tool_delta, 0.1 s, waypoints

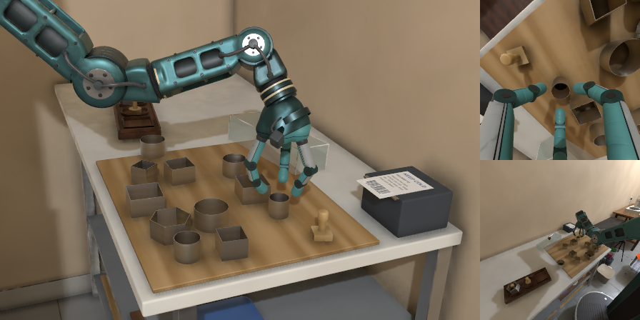R 83 467 956, 0 100 0, -75 0 66, 51, tips 0 -34 152, 29 17 152, -29 17 153. Camera 541, 1 40 91, 100 -2 0

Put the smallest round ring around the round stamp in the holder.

R499501511500500499494t500504501i496497500m505497500
